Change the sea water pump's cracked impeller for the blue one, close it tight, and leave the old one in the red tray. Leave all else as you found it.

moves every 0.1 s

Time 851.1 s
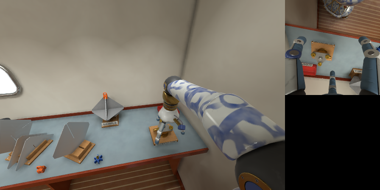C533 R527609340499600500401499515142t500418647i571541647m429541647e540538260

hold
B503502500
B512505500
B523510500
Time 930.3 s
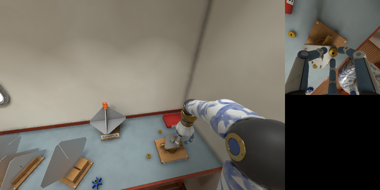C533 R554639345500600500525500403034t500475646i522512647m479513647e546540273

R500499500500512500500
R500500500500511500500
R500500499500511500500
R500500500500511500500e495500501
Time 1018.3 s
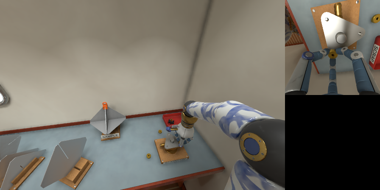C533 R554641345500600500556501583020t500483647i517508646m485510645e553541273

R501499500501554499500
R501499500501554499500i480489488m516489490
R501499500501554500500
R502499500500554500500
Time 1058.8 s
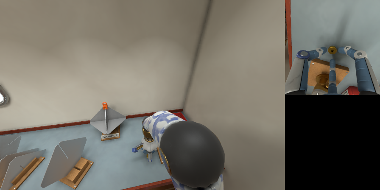C533 R507658337500600500497500600035t500475646i522512646m478513646e518544275

R499512499t500504500i496498500m504498500
R500509499t500504500i496498500m504497500
R500506499t500504500i496498500m504497500
R500504500t500504500i496498500m504497500
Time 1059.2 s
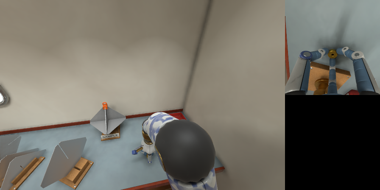C533 R507662337500600500497500600025t500480646i518510647m482510647e517545277

Rt500504500i496498500m504498500
Rt500502499i497498498m504498498
Rt500508496i489493494m511494494
Rt500514493i482489489m518490489
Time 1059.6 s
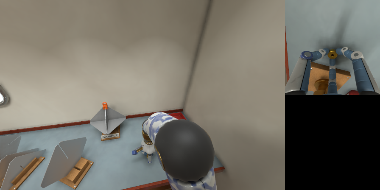C533 R507662337500600500497500600021t500481646i516509646m485509646e516545277

Rt500515492i480489488m519489488
Rm518489489
R500496500
R500493500
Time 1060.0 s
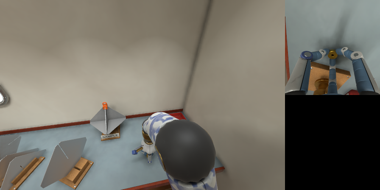C533 R507661337500600500497500600020t500482645i516509646m485509645e517545277

R500488500
R500485501
R500484500
R500484500
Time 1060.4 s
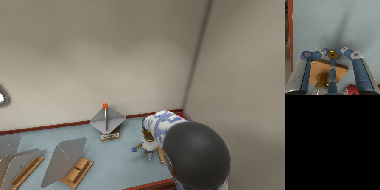C533 R507655337500600500497500600020t500482645i516509646m485509645e520543274

R500490500
hold
hold
hold
hold
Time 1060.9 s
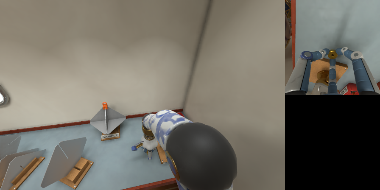C533 R507653337500600500497500600020t500482645i516509646m485509645e521543273

Re506499502
Re513498505
Re516498506
R500500500500499501500e515499505
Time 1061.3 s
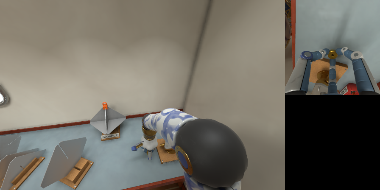C533 R507654337501600500497500600020t500482645i516509646m485509645e525542274

Re515499505
Re514500506
Re514500506
Rm517488490e514500506
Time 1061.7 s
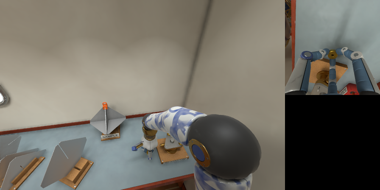C533 R507654337500600500496500600020t500482645i516509646m485509645e531542277

R499500500e513501506
Re513501506
Re515502506
Re516502507
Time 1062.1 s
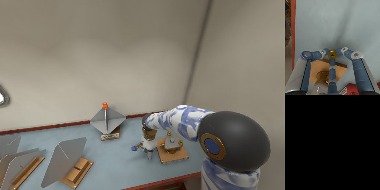C533 R507653337500600500496500600020t500482645i515509646m485508646e537542279

Re516502507
R499499499e517503508
Re520505509
R500495500500491501500e519504506
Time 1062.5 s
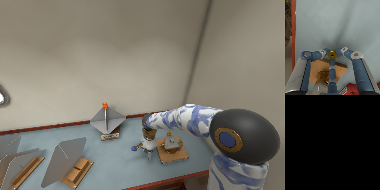C533 R507653337500600500494500600020t500482645i515509646m485508646e545543283

R500486500499472501500e513500498
R499478500499458500500e509498493
R500475501500451500500e509498491
R502475501500449500500e510498491
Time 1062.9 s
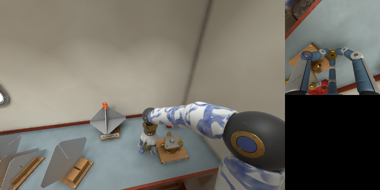C533 R507644337500600500436500577020t500482645i515509646m485508646e550543280

R505474501500448500500e511498491
R509476501500448499500e514499492
R514479502500448499500
R518483503499448500500
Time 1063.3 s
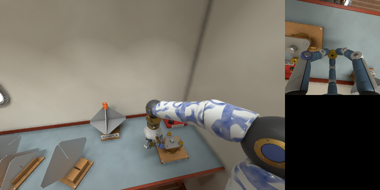C533 R512634338500600501400500508020t500482645i515509646m485508646e556542276

R522488503499448500500
R520493503500449500500e535512507
R513496502500448500500e535516513
R509499501500448499500e532519515
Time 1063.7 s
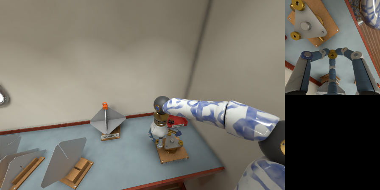C533 R519631339499600500418499443020t500482645i515509646m485508646e570548279

R512500502500449499500
R517501502500449500500
R522501503500448500500
R523503503500449500500
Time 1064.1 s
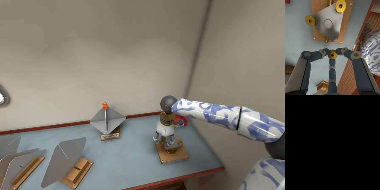C533 R528631340499600500492500400020t500482645i515509646m485508646e586558284

R521506503500450499500m518490489e532534513
R516510503500459499500e525532513
R507513502500475500500e514520509
R501512499500489500500e505509505
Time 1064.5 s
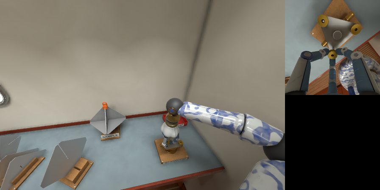C533 R534636341499600500541500409020t500482645i515509646m485509646e596570289

R499506499500496500500e501503502
R500501500e500501501
hold
hold
R501501500
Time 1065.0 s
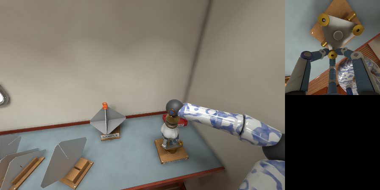C533 R534637341500600500543500410020t500482645i515509646m485509646e597571290

R503501500
R502502500
R500504500
R500505500500500499500
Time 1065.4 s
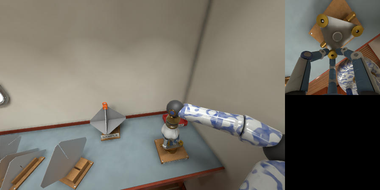C533 R534638341499600500543500410020t500482645i515509646m485509646e597572290

R500504499
R500505499
R500506500
hold
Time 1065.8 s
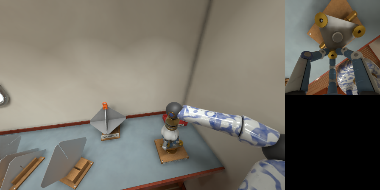C533 R534640341500600500543500410020t500482645i515509646m485509646e597572290

R500501500
hold
hold
R501500500500523500500
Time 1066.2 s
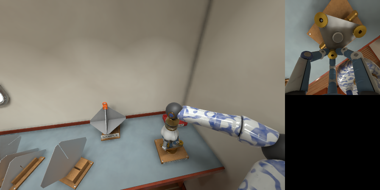C533 R534641341500600500539500408020t500482645i515509646m485509646e597572290

R501500500500546500500
R501500500500554500500
R501500500500555500500
R501500500500555500500
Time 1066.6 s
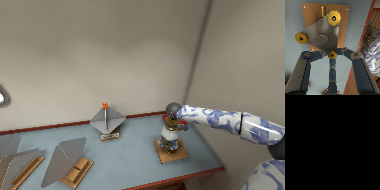C533 R534641341500600500460500408020t500482645i515509646m485509646e590562285

R502500500500555500500e480478487
R502500500500555500500t500514494m517488489
R502500500500555500500
R502500499500555500500
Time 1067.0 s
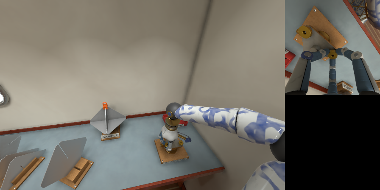C533 R534641341500600500406500467020t500483645i515509646m484509646e580552279

R502500500500555500500
R502500500500555500500
R502500500500555500500e472486491
R502500500500555500500
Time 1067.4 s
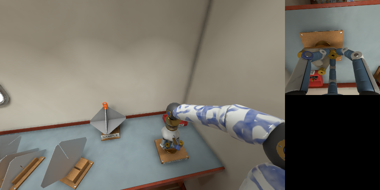C533 R534641341500600500407500538020t500483645i516510646m485509646e568545275

R502500500500555500500
R502500500500555500500
R502500500500554500500e483495496
R502500500500555500500
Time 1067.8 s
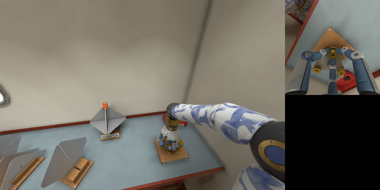C533 R534641341500600500475500597020t500483646i517509646m486509645e558541272

R503500500500555500500
R502500500500554500500
R502500500500554500500i478491488m514487491
R502500500500554499500
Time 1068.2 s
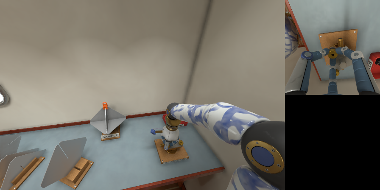C533 R534641341499600500545500589020t500482646i517508646m487509645e552540271

R502500500500555499500
R502500500500555500500e496499498
R502500500501555500500
R503500500501554500500t501516492i479493489m515489491
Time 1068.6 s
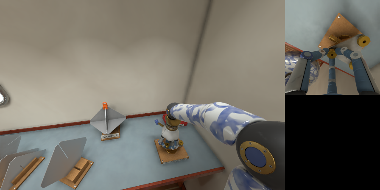C533 R534641341500600500596500527020t500480646i516507645m485507645e549540271

R502500500500555500500
R502500500500555500500
R502500500500555499500i482492490m517491490
R502500499500554499500
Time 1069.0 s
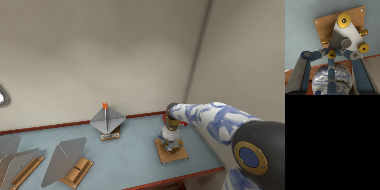C533 R534641341500600500585500447020t500480646i513508645m483506646e547540271

R502500500500551500500i484491491m520492489
R502500500500535500500
R502500500500518499500
R502500500500510499500
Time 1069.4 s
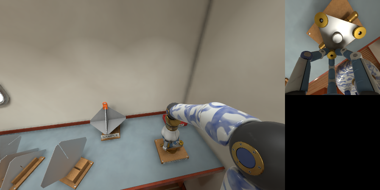C533 R534641341500600500544500410020t500481646i513509646m483507646e546539270

R503500500500508500500
R503500500500508500500
R502500500500508499500i485490490
R502501500500508499500
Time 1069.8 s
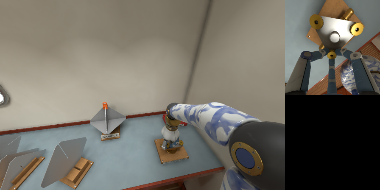C533 R534641341500600500533500406020t500481646i513508646m483507646e546539270

R503501500500508499500e493500500
R503501500499508500500
R503501500499508500500
R503500500500509499500
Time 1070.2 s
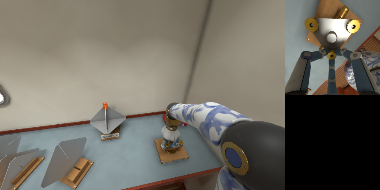C533 R534641341499600499521500402020t500481646i513508645m482507646e542539270

R503500500500509499500i487490491m521491488
R503500500500509499500e476501499
R503500500500510499500e471502499
R503500500500512499500e468503499
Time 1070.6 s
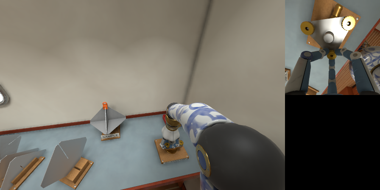C533 R534641341499600500506500400020t500481646i514508645m483508646e532540270

R504499500500514499500e469505499
R504499500500514499500e469506500
R504499500500514498500e469507501
R504499499500513498500e469509502
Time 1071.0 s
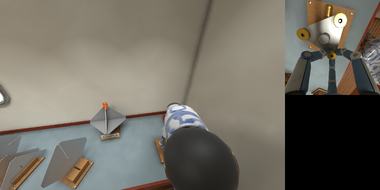C533 R534641341500600500485500401020t500482646i513508645m482509646e519542270

R504499499500513499500e468511502
R504499500501513499500e470513503
R504498500501508499500e481509502
hold
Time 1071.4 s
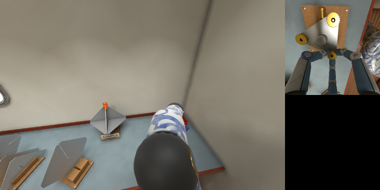C533 R534641341500600501470500404020t500483646i513508645m482510646e508546270

hold
R504498499t499511495i490493494m516491492e496502501
R504496499499499499500t500504499i496497499m506497498e493503501
R504493499499492499500t500499500i501500500m501500500e494503500
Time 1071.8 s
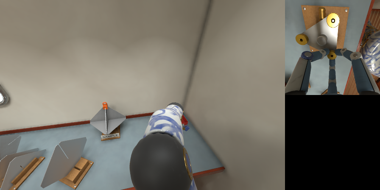C533 R534641341500600500471500404021t500482646i513508645m481510647e506547271

R504491500500483500500t500499500i502501500m500501500e495502498
R501494500500467500500t500498500m502500499e504497497
R500498500499454500500t500497500i503502500m502500498
R500500500499448500500t500496500i503502500m499501499
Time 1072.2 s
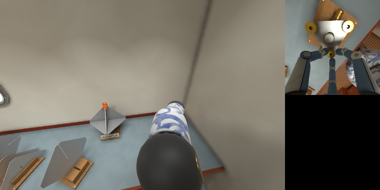C533 R534639341500600500517500401025t500480646i515509645m480511647e509546270

R500500500500448500500i504502500e533487495
R499500499500448500500t500497500i504502501m499501500
R500500500499448500500i504502501
R500500500499448500500
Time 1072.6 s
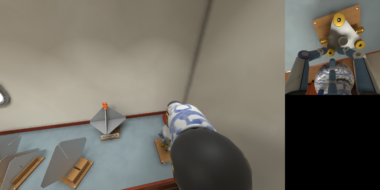C533 R534639341500600500587500451032t500476646i520512646m478512647e521541268

R500500500500448500500t500499501
R500499500500448500500
R500499500499448500500
R500500500499448500500
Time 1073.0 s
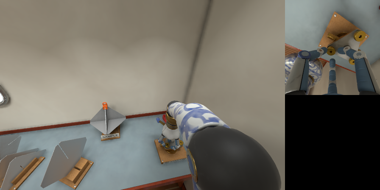C533 R535638341500600500596500528034t500475647i521512646m478512647e528540268

R500500500500448500500
R500500500500448500500
R500500500499448500500
R500500500499448500500e501500501
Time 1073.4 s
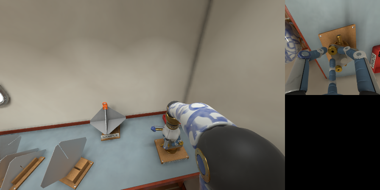C533 R535639341500600500548500588034t500475647i521512646m478512647e531539268

R500500500499448500500
R500500500499448500500
R500500500500448500500
R500500500500448500500
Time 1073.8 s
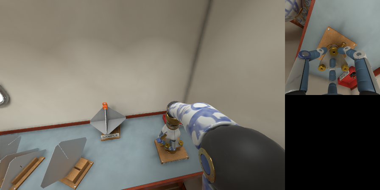C533 R534639341500600501471499596034t500475647i521512646m478512647e532539268

R500499500499448500500
R500500500499448500500
R500500500499448500500
R500500500500449500500
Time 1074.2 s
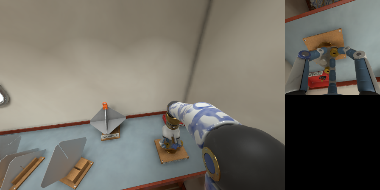C533 R534639341500600500411500546034t500475647i521512646m478512647e534539268

R500500500500448500500
R500500499499448500500
R500499500499448500500
R500500500500448500500e499500499
